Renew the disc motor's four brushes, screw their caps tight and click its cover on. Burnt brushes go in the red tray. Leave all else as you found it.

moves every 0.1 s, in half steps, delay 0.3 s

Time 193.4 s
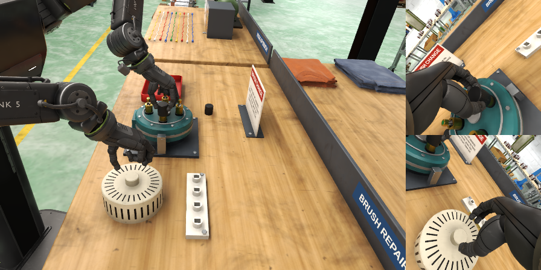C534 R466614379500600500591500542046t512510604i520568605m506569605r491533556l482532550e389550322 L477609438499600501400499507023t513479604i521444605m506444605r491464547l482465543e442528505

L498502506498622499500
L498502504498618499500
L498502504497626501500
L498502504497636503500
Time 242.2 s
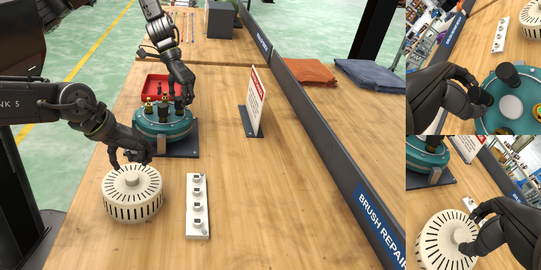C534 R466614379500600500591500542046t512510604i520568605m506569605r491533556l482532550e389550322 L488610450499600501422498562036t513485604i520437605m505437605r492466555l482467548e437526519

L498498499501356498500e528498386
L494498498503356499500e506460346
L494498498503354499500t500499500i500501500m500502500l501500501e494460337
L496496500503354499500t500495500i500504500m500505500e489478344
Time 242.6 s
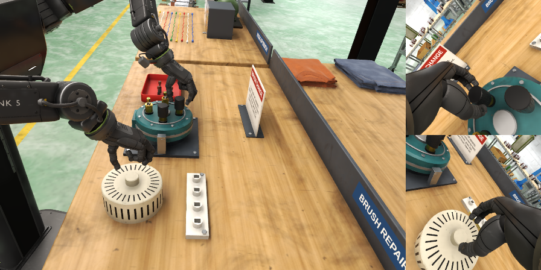C534 R466614379500600500591500542046t512510604i520568605m506569605r491533556l482532550e389550322 L488610450499600500400499498036t513485604i520437605m505437605r492466556l482467549e442533515

L497498501503356499500i500504500e478490346
L497498501501392498500i500505500m500504500e477496378
L499496497501436498500t500498500i499500500m500501500
L498494499t501490498i499503499m500503498r500500499l500500499
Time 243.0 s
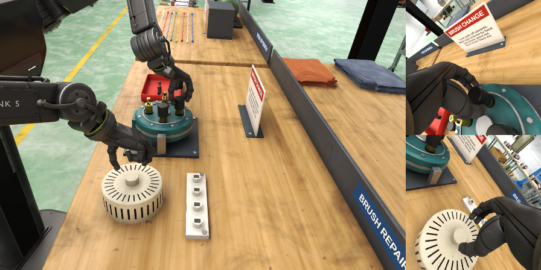C534 R466614379500600500591500542046t512510604i520568605m506569605r491533556l482532550e389550322 L488610450499600500434499425033t513484604i520438605m505439605r492466556l482467550e443528491

Lt502482495i499507498m500508497r500500497l500500498
Lt502476492i499511497m500512495
Ll500500498
L498498504498518499500t502474490i499512497m500512495r500500498l500500498
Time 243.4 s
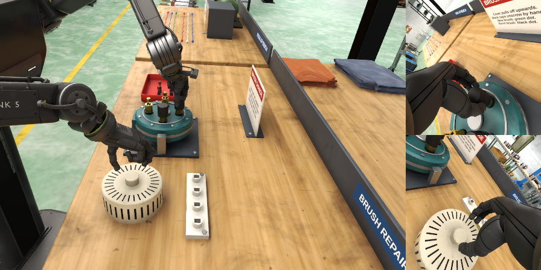C534 R466614378500600500591500542046t512510604i520568605m506569605r491533556l482532550e389550322 L488610449500600501476501403027t513480604i519441605m505442605r492466555l482467550e440527476

L498498504497560501500t503474490m499513495r500500498
L498500504499602502500t503471489i498514496m499516494r500500498l501500498e506484585
L498498504500632500500t503473490i498513496m500514495r500500498e514496623
L498500504498642499500t501477492i498511497m501511496r500500498l500499498e517512646
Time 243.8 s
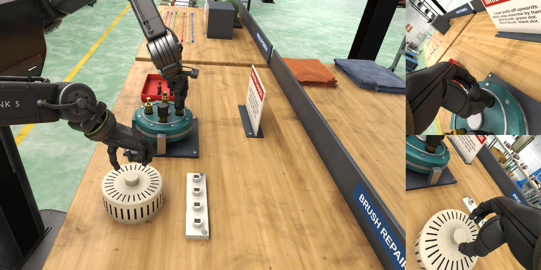C534 R466614379500600500591500542046t512510604i520568605m506569605r491533556l482532550e389550322 L488610449500600500475500403023t513478604i520443605m505443605r492466552l482467547e440527476

L497500501498646499500t500482495i499507498m500507498r500500498l500500498e517540666
L496500500498646499500t499487497i499504499m500505499r500500498l500500498e517576678
L497500501498646499500t498491498i500503499m500504499r500499498l500499499e508598677
L498498504498646499500t498494499i500503500m500503499e494596656
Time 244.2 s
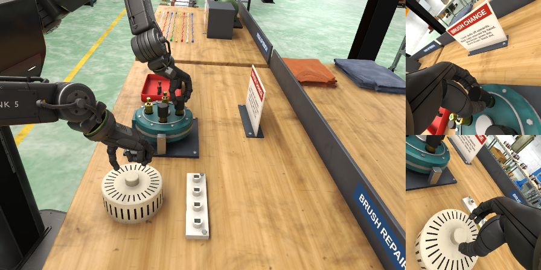C534 R466614379500600500591500542046t512510604i520568605m506569605r491533556l482532550e389550322 L488610450499600500422500438023t514479604i520444605m505444605r492466550l483466545e441525492

L498500504498644499500m500505499
L497500503498640499500t499488497i499506499m500507498r499499500
L497500503496632498500t500485496i499508498m500509497
L499500502496624498500t500487496m500509497e500550530
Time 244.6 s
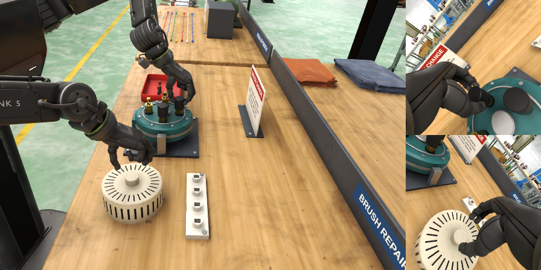C534 R466614379500600500591500542046t512510604i520568605m506569605r491533556l482532550e389550322 L488610449498600501401498516025t513480604i520442605m505443605r492465548l482466543e442537520

L501500503496624498500r500499499
L499500502496632498500l500500499
L499500502496640500500t499485496i499508498m500509497
L499500502495646502500t499482494i498510497m500511496e544566432
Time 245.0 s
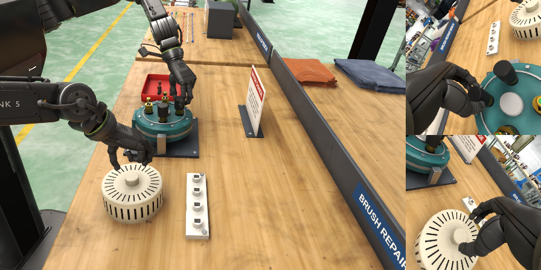C534 R466614379500600500591500542046t512510604i520568605m506569605r491533556l482532550e389550322 L488610449499600502440498580024t513478604i520442605m505442605r491465548l482465543e440545531

L497498501494628504500t499481494
L497498501497600503500t499482495
L496498500497576501500t499482494i499511497e527504429
L496500500499564502500e520470426
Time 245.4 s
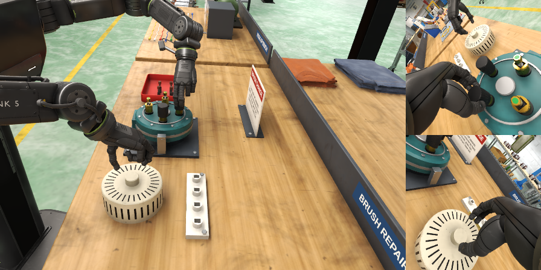C534 R466614379500600500591500542046t512510604i520568605m506569605r491533556l482532550e389550322 L488610450501600502512498599023t514478604i520442605m505443605r491464547l482465543e445558527

L494502500499560502500t499484496i499509498m500510497e510418409
L497498501500546500500t500492498i499504499m500505498e503408410
Lt501499500i500498500m500499500
L501498503501484498500t501499499i500497500m500498500
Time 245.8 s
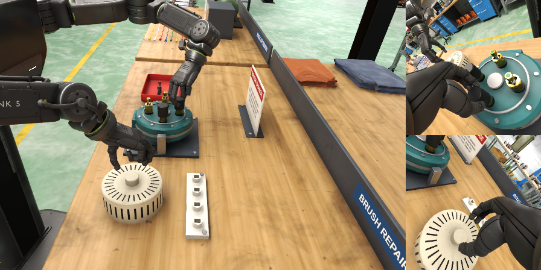C534 R466614379500600500591500542046t512510604i520568605m506569605r491533556l482532550e389550322 L488610449500600500560500580023t513479604i520443605m505443605r491464547l482465543e450559516

L500500504501432498500t501500500i500497500m500498500e486500564
L498500506500390500500t500501500i500497500m500497500e476514609
L498498506500366500500t500502500i500497500m500497500e465520626
L497494503498356499500t500503500i500497500m500496500e458504610
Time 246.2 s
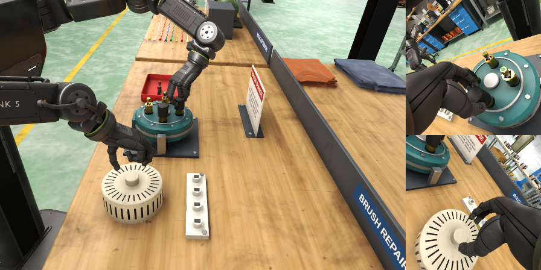C534 R466614379500600500591500542046t512510604i520568605m506569605r491533556l482532550e389550322 L488610449500600500573500569027t513481604i520442605m505442605r491464547l482465543e450547506

L498494499497354497500m500497500
L498494495495366496500m500498500
L496494494494388498500m500499500e463382469
L495494496496408498500m500501500r500500501l500500501e470380438
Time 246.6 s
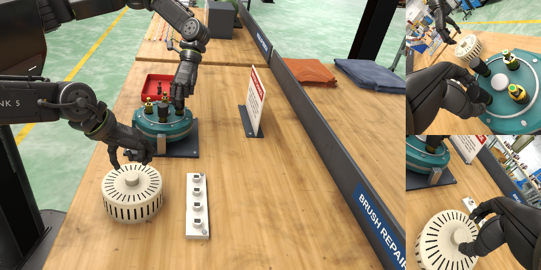C534 R466614379500600500591500542046t512510604i520568605m506569605r491533556l482532550e389550322 L488611450500600502524498597032t513482604i520439605m505438605r491464547l482465543e445548524

L496494500498418499500m500501500r500503503l500501504e476408438
L495496502500416500500r500501504l500501503e488448456
L497498503498408499500t499501500r500501503l501501505e504492480
L499498502496400498500r500499504e519526495
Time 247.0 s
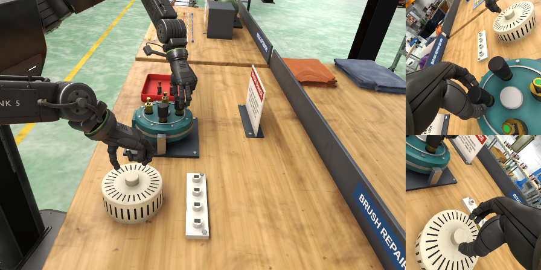C534 R466614379500600500591500542046t512510604i520568605m506569605r491533556l482532550e389550322 L488611449500600501447499585035t513484604i520437605m505436605r491464547l482465543e438532523

L503496499497386497500l501501503e536556491
L504496500499372497500e544560468
L502496501499360497500r500500502l500500501e540534426
L498498499501356498500l500500501e526492381
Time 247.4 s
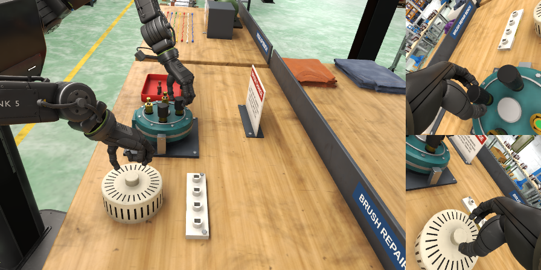C534 R466614379500600500591500542046t512510604i520568605m506569605r491533556l482532550e389550322 L488611450498600501413498549035t513485604i520437605m505437605r492466552l482467548e438527518

L494498498503354499500e505458344
L496496498503354499500t500498500i500502500m500502500r500501501e494462339
L496496500503354499500t500495500i500504500m500505500e488478343
L497496501503360499500i500504500m500505500e477488347
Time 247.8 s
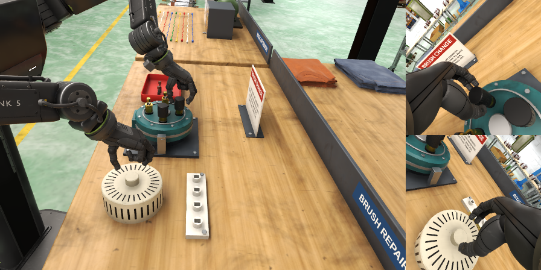C534 R466614379500600500591500542046t512510604i520568605m506569605r491533556l482532550e389550322 L489610450499600499401499486036t512485604i520437605m505437605r492465554l482467550e444533510

L496498500500396500500t500496500i500504500m500505500e478494380
L499496497499446497500t501501500i500504500m500505500
L500496500498518499500i500504500m500505500
L498498504500580500500t501496500i499501500m500503499e499482554
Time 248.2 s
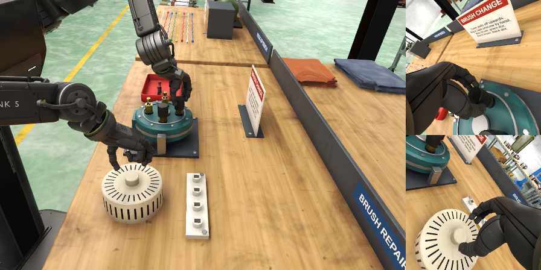C534 R466614379500600500591500542046t512510604i520568605m506569605r491533556l482532550e389550322 L488610450499600500452500412029t512482604i520440605m505441605r492466556l482467550e442528484

L497500503499622502500t501483496i499506498m500508496r500500498l500500498e513494609
L496498500500640500500t502472490i498511496m500512494e514502634
L498500499498644499500t502469488i498514495m499513494r500500497l501500498e517526657
L496498498498646499500i498515495m499514494l501499498e516560674
